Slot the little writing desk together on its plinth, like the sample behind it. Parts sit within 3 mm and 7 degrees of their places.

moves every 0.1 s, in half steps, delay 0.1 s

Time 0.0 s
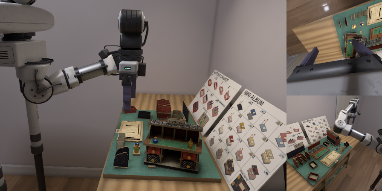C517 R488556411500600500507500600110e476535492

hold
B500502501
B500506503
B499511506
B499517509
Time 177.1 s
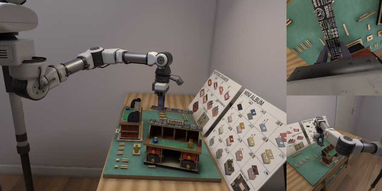C517 R519592501500600500475500403039e437539537

R479480490500462500500
R481482489500462500500
R481482489500462500500
R480482487500462500500
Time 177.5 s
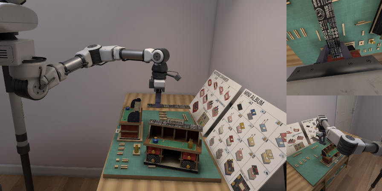C517 R515588499500600499503499400039e434536538

R479480490500462500500
R479480490501462502500
R481480489501462502500
R480482487500462500500
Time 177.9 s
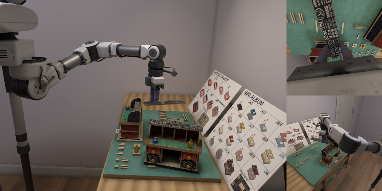C517 R510584496499600500531500405039e431531538

R480482487500462500500
R479482490500462500500
R481480489500462500500e491496504
R481480489500462500500e494510509
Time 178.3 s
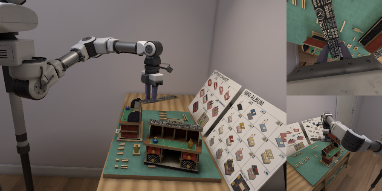C517 R506580494500600500557500418039e428527538

R481482489500460500500e492502506
R479482490500460500500
R479482490500462500500
R481480489500462500500e495502503
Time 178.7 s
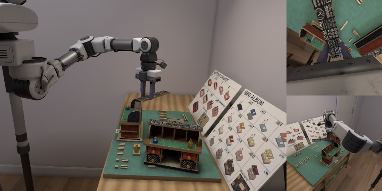C517 R502576491500600500578500437039e426526539

R480482487501462502500e497510507
R481482489499462503500
R479480490500462500500
R479482490500462500500e487484499
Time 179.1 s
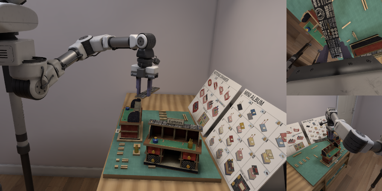C517 R498572489499600500592501461039e425525539

R480486487500462500500e496508505
R481502489500462500500e498516508
R482522490500464500500
R486550493500474500500
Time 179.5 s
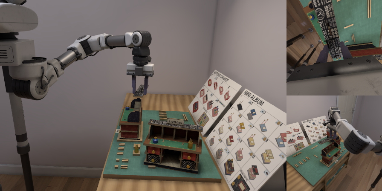C517 R493571486500600500599500488039e423525540

R491568494500484500500
R496562498
R500540500
R500518500
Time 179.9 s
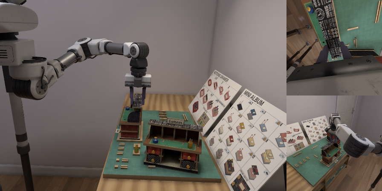C517 R492583486499600500600501499039e422528542

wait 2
R500500500
hold
R501504502
R499506503502500499500
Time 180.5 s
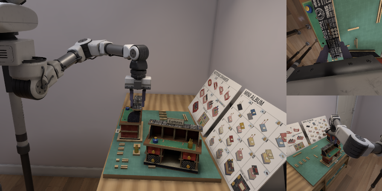C517 R492585485500600500600500499039e422529542

R499508503
R498506501
R500506500
R500506500
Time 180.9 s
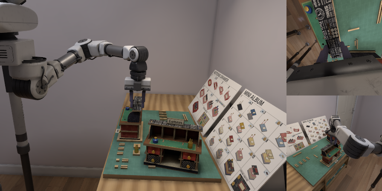C517 R492586486500600501600500499039e422530542

R500508500
R500510500
R500506500
R500502500
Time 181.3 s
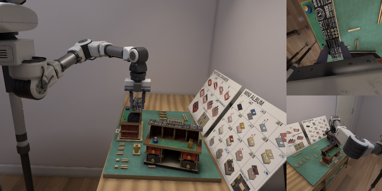C517 R492587486500600500600500498039e422530542

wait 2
R502502499498498504500
R502500499494498506500
R502502499494498506500
R500504500
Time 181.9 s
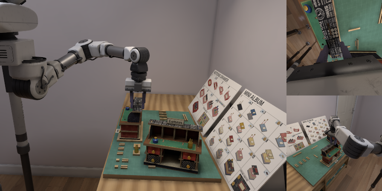C517 R492587486498600499600502499039e423530542

R500508500
R500512500
R498508501
R498506501
hold
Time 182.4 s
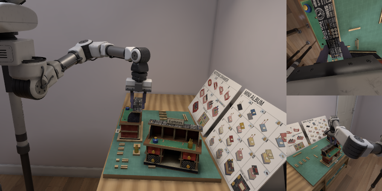C517 R492587486497600498600503499039e423531542

R499504498
hold
hold
R500506500498500501512
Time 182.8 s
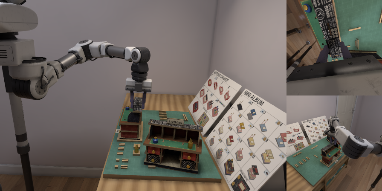C517 R492587486497600498600503499039e423531542

hold
hold
hold
R500504500
hold
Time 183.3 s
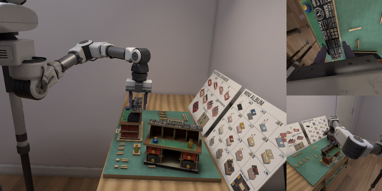C517 R492588486497600498600503499051e423531542

R500496500
R502486499
R507474496500500500493
R529466479
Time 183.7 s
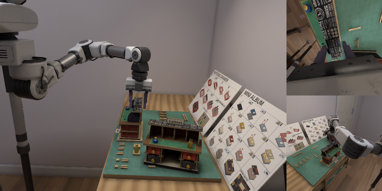C517 R492586486496600498600504499051e423531542

R552468459501500497483
R572488443
R582514439503500498475
R582540439502500496500e585524444
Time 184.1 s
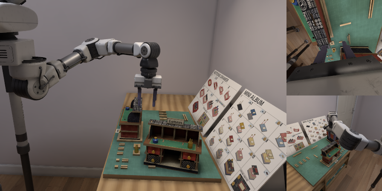C517 R504582476498600498600502499051e433528535

R577558442502500496470
R562578452
R546592465501500497500
R527598480
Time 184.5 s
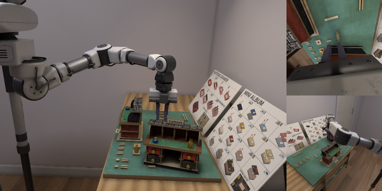C517 R519595466499600500600501499021e449534524

R512592490
R503570498
R502544499
R500520500
